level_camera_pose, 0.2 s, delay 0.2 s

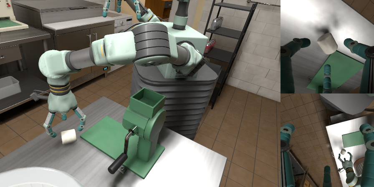R -68 147 859, 0 100 0, 21 0 -98, 142, tips 0 -82 147, 71 41 147, -71 41 147. L -215 481 491, 0 100 0, -45 0 89, 81, tips 0 49 147, 42 -24 147, -42 -24 147. Camera 561, 6 54 84, 99 -11 0
R483537465500600500521500402142t500500500i500500500m500500500 L446620373500600500455500589081t500500500i500500500m500500500

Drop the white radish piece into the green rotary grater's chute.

L446622373499600500456500590082
